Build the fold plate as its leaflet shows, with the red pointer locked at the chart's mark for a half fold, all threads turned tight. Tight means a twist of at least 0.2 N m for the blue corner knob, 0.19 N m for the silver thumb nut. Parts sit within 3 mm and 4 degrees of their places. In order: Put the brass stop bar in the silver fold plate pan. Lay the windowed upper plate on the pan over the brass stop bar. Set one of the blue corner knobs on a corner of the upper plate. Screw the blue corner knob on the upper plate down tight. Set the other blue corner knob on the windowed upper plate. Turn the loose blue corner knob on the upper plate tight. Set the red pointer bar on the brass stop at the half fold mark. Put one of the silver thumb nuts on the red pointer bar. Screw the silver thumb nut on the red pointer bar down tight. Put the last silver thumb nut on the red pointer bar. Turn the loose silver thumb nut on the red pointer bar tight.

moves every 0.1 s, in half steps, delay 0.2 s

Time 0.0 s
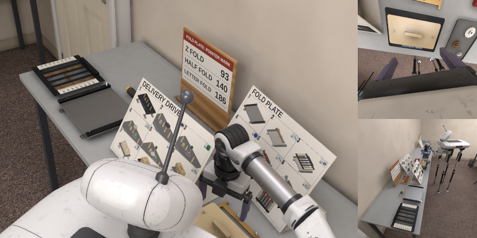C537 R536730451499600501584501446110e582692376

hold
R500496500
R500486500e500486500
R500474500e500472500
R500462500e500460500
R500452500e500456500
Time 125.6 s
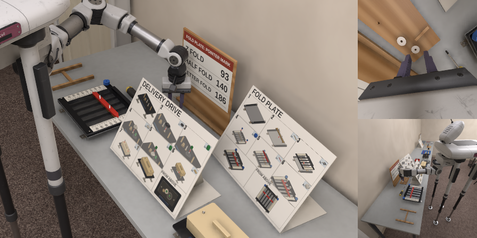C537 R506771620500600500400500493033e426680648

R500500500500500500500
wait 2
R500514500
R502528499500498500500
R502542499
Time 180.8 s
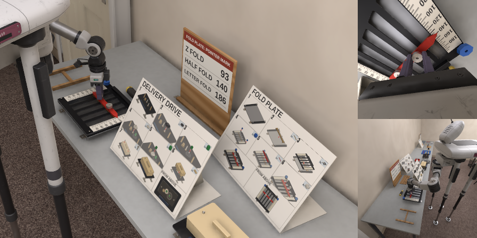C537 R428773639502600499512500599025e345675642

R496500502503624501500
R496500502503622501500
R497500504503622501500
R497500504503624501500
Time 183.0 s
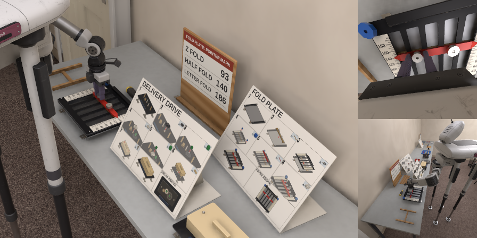C537 R427773638501600499567498426032e352663643

R500500500500378500500
R499500498499378498500
R499500498499378498500
R500500500500378500500e486524499
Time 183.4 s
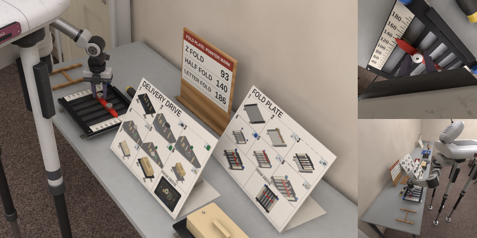C537 R427773639501600500600499504032e350667643

R501500502500378500500
R498500501500378500500
R498500501500378500500
R500498500500378500500
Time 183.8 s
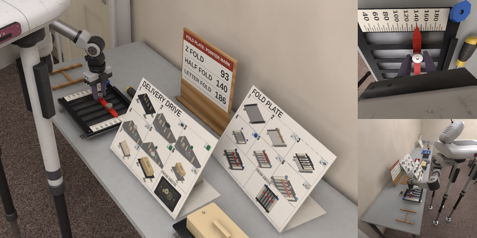C537 R427773639502600500560499580032e347671643

R502500499499378498500
R499500498499380498500e484530495
R498500501500380500500
R498500501500378500500
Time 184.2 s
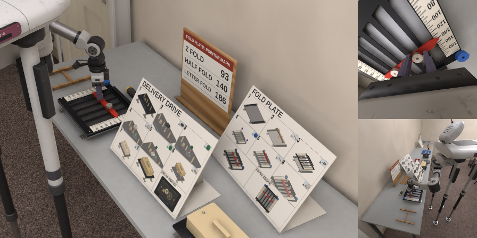C537 R427773639501600500477500597032e345675642

R500500500500378500500
R499500498500378500500
R499500498500378500500
R500500500500378500500
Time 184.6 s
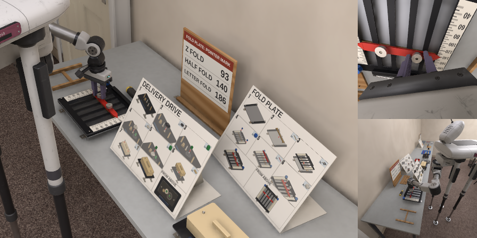C537 R427773639501600500410501544032e342681641

R500500500500378500500e488538495
R500500500500378500500
R499500498500384500468
R500500500500416500500
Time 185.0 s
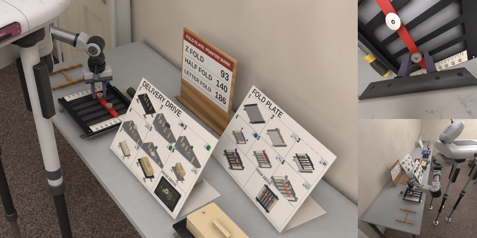C537 R427773638501600500409501459032e340688641

R500500500500452500500
R500500500500480500500
hold
R498500496498500501500
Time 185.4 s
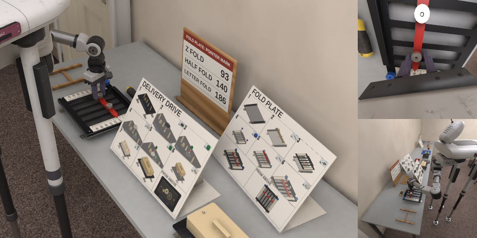C537 R427773639501600500442501418026e339693639

hold
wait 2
R498500496498550501500
R498500496498598501500
R498502496498622501500
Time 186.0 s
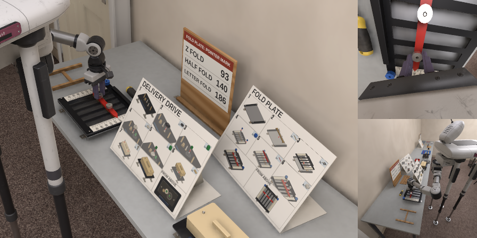C537 R427773639501600500443501418024e339693639

R498502496501624502500
R497500495501624502500
R497500495499620503500
R495500496499592503500
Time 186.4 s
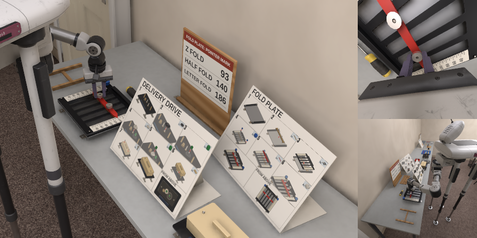C537 R428773639501600501402501480024e340687641

R495500496499562503500
R495500496499546503500
R495500496499544503500
R495500496499542503500
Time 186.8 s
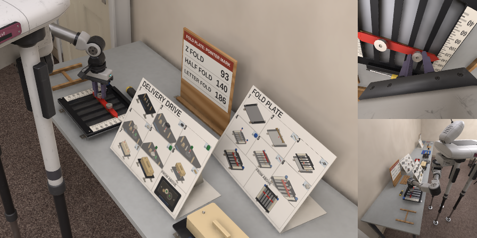C537 R428773639502600501412501548024e342681642

R495500496499548503500
R494500497499576503500
R494500497501604502500
R494500497501620502500
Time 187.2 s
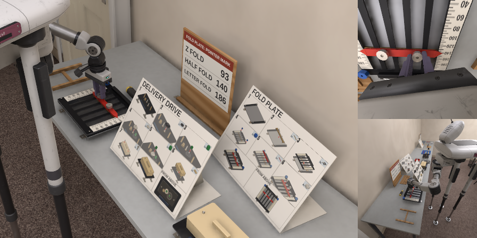C537 R428773639502600500428501569024e343680642

R494502497502618504500
R495500498502592504500
R495500498502562504500
R493500499501546502500
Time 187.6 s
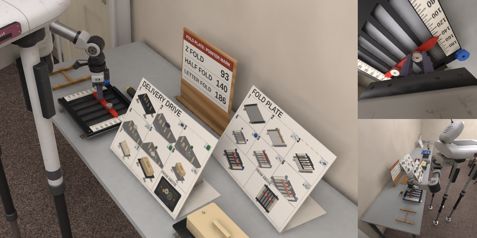C537 R428773639503600500498500600024e345675642

R493500499501542502500
R493500499501542502500
R496500500501548502500
R496500500501576502500
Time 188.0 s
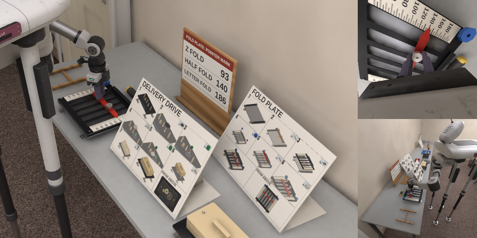C537 R428773638502600500535500594024e346673642

R496500500503604501500
R494500501503620501500
R496500500503624501500
R496500502503624501500
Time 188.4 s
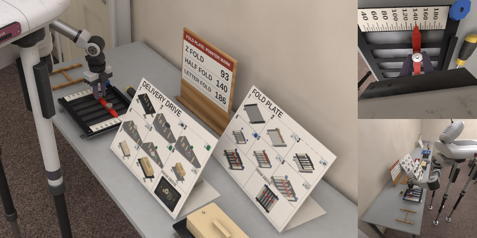C537 R428773638502600499577499564024e347670643

R496500502503624501500
R496500502503624501500
R498500501503624501500
R498502501501624502500e501504502
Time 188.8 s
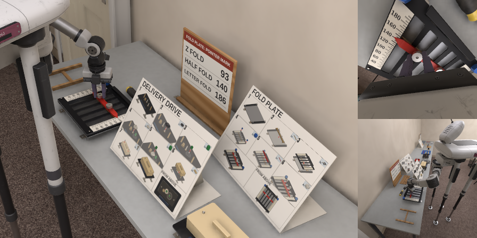C537 R427773638502600499598498482024e350666643

R498502501501616502510e489522501
R498500501501584502508
R500500500500550500500
R500500500500522500500
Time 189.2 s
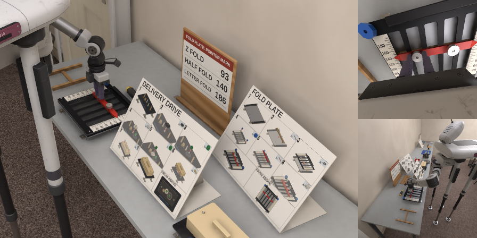C537 R427773638501600499550498413024e350666643

hold
hold
hold
hold
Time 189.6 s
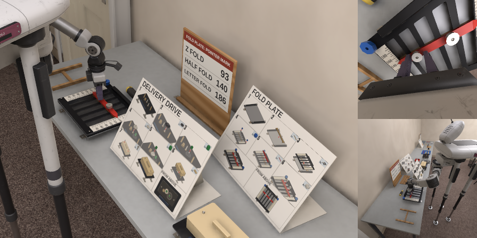C537 R427773638501600499529498404032e350666643

R500500500500452500500
R500502500500402500500e488518499
R500502500500380500500
R500500500500378500500
R500500500500378500500
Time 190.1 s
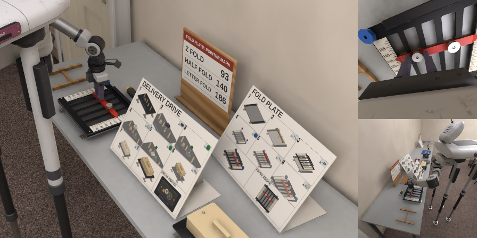C537 R427773638501600499559498419032e349668643

R500500500500378500500e485526497
R500500500500378500500
R500500500500378500500
R500500500499378498500
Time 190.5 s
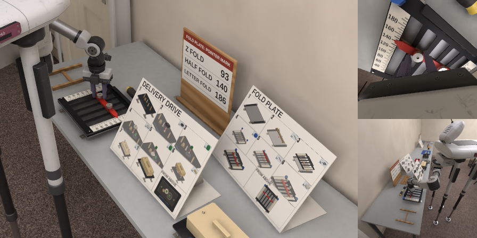C537 R427773638501600500600499493032e346672643

R500502500499378498500
R501502502500378500500e490530498
R501500502500380500500
R500500500500380500500
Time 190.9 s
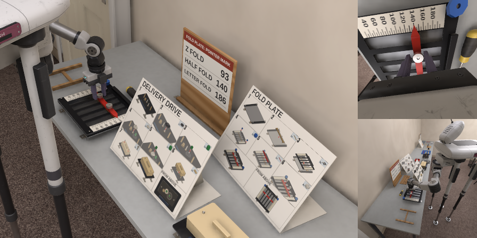C537 R427773638502600500568499573032e344677642

R497500499500378500500
R500500500500378500500e491536496
R500500500500378500500
R500502500500378500500
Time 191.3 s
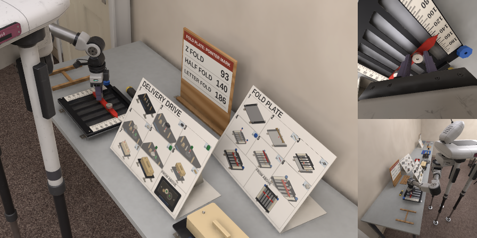C537 R427773638501600500488500599032e342682641

R500500500500378500500
R500500500500378500500e489540492
R500502500500378500500
R500502500500378500500
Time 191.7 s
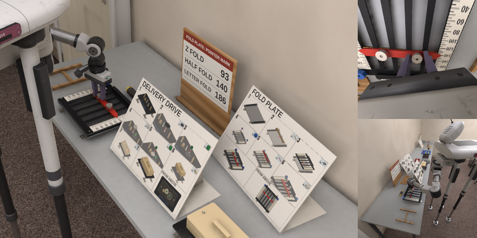C537 R427773639501600500416500554032e340690640

R500500500500378500500
R500500500500378500500
R499502498500386500467
R500500500500416500500
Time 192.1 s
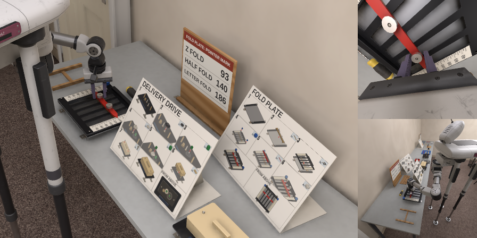C537 R427773639501600500405501469032e338698638

R500500500500452500500
R500500500500480500500
hold
hold
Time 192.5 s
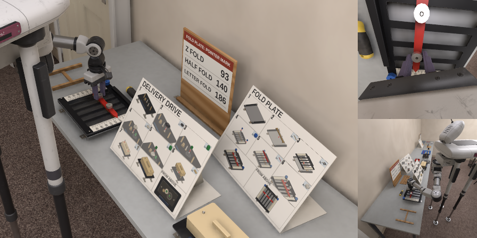C537 R428773639501600500441501420025e337703637

hold
hold
R499500498498548501500e503486505
R499500498501598502500
R499500498501622502500
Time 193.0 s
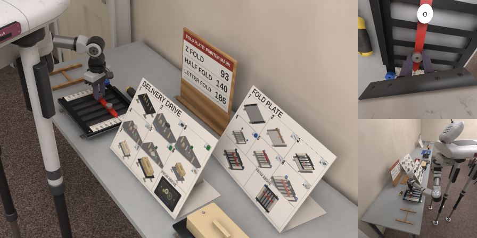C537 R428773639501600500441501419024e337704637

R497500499500622500500
R496500497500622500500
R496500497501622502500e508468507
R496500497501624502500
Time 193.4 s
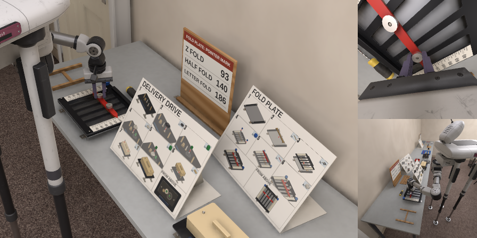C537 R428773639501600500400501501024e339694639

R496500497501624502500
R496500497501622502500
R495500498501622502500
R495500498501622502500
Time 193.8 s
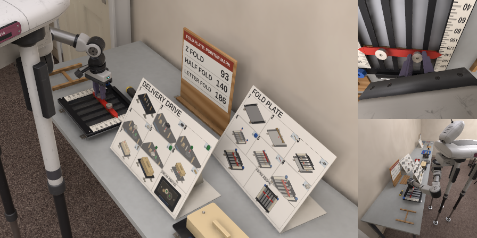C537 R428773639502600501429501571024e340689640

R496500500502624504500
R496500500502624504500
R496500500501622502500e511474503
R496500500503622501500
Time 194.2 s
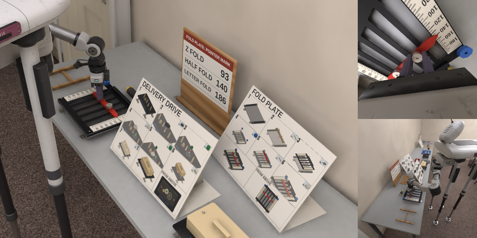C537 R428773639502600500509500600024e342682641

R496500502503622501500
R496500502503622501500
R496500502503622501500
R497500504503624501500
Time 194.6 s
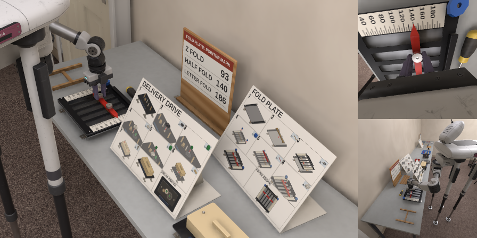C537 R428773638502600499582499558024e344677642

R497500504503624501500
R497500504503622501500
R499500503502622499500
R499500503502622499500
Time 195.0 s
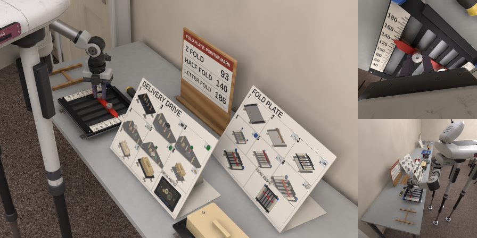C537 R427773638501600499597498474024e347671643

R499500503502618499510
R499500503502586499508
R501500502502550499500
R501500502502522499500
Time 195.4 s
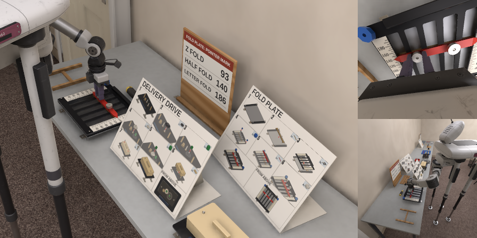C537 R427774638501600499546498411024e350667643

hold
hold
hold
hold
R500500500500450500500e496512500
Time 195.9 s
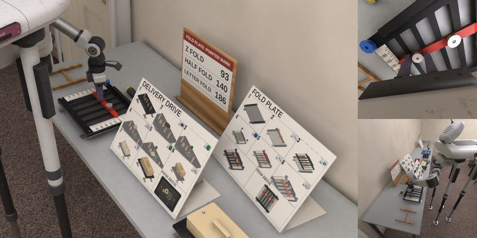C537 R427774639501600499532499405032e350666643

R500500500498402501500
R500500500498380501500
R500500500500378500500
R500500500500378500500e487524498
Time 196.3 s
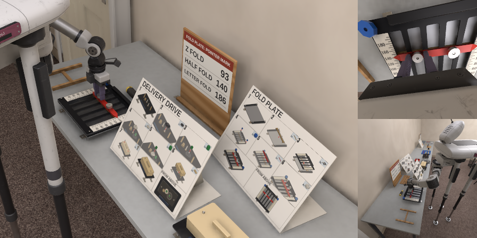C537 R427773639501600499570498428032e349668643

R500500500500378500500
R500500500500378500500
R500500500500378500500
R500500500499378498500e484530495
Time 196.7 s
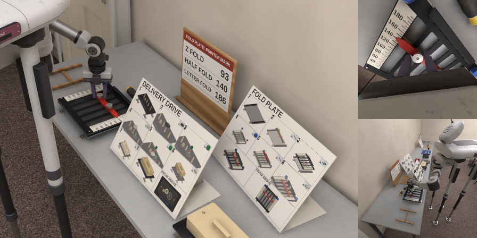C537 R427773639501600499600499509032e347672643

R500500500499378498500
R500500500500380500500
R500500500500380500500
R500500500500378500500e491532496
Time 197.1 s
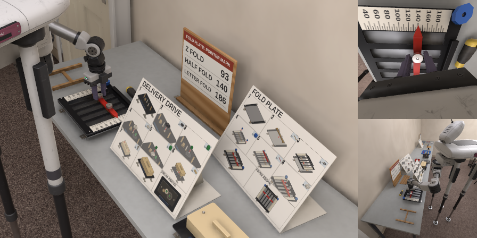C537 R427773639502600500557499582032e344677642

R498500501500378500500
R500500500500378500500
R500500500500378500500e488534495
R499502498500378500500
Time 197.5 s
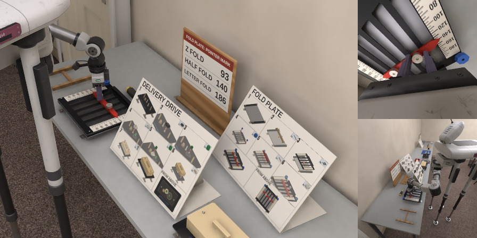C537 R427773639501600500463500593032e341684641

R500500500500378500500
R500500500500378500500
R500500500500378500500
R499500498500378500500e493544490
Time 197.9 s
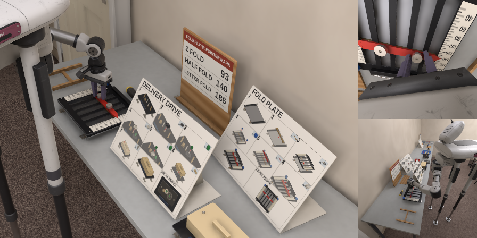C537 R427773639501600500409501541032e340690640

R500500500500378500500
R500500500500380500500
R498500501498386501468
R500500500500416500500
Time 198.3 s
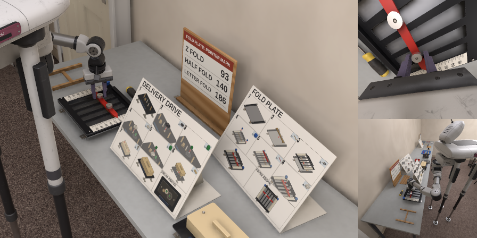C537 R427773639501600500416501446032e337700638

R500500500500450500500
R499502498500478500500
R500500500
hold
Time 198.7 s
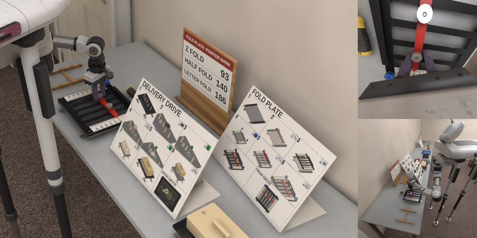C537 R427773639501600500446500416027e337704637

hold
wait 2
R499500498500542500500
R499500498500584500500
R499500498500604500500
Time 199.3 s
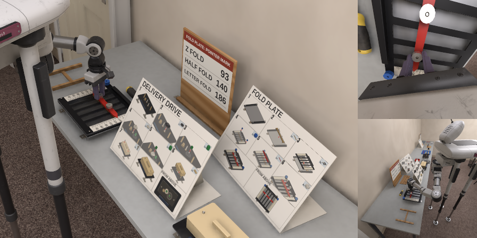C537 R427773639501600500439500421024e337703637

R498500496501606502500
R498500496501606502500
R498500496500604500500e506470506
R498500496500604500500
